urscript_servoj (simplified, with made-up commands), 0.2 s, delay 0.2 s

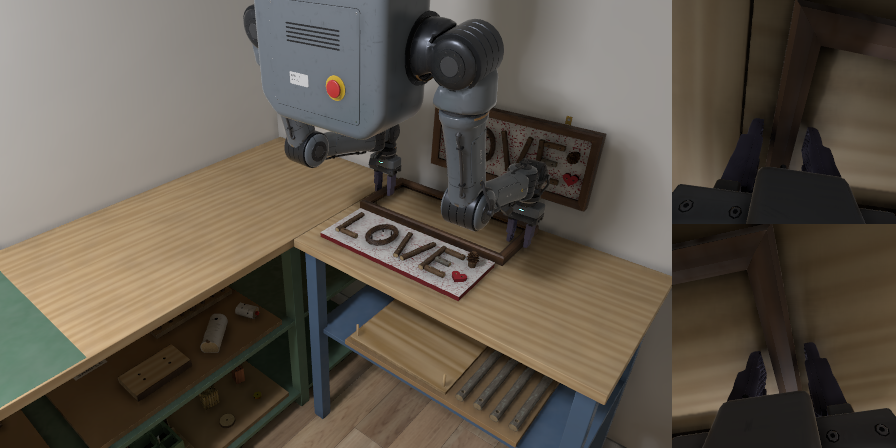R joints 8 1 0 78 -4 -85 4, 473 -246 26, 0 0 -100, -1 -100 0, 40. L joints 9 -1 -2 76 7 -85 -6, 481 234 27, 0 0 -100, -2 -100 0, 40. Torso joints 645. Base. Camera -830 -703 869, 64 57 -52, 65 -76 -2
right: servoj([0.1339, 0.0089, 0.0013, 1.3547, -0.0652, -1.4896, 0.0770])
right: rq_move(147)
left: servoj([0.1599, -0.0156, -0.0413, 1.3230, 0.1239, -1.4857, -0.0968])
left: rq_move(146)
set_torso([0.645])
set_base([0.000, 0.000, 0.0000])

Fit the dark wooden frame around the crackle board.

right: servoj([0.1348, 0.0091, 0.0015, 1.3536, -0.0652, -1.4880, 0.0767])
right: rq_move(255)
left: servoj([0.1595, -0.0157, -0.0413, 1.3231, 0.1238, -1.4842, -0.0966])
left: rq_move(254)
set_base([0.000, 0.000, 0.0001])
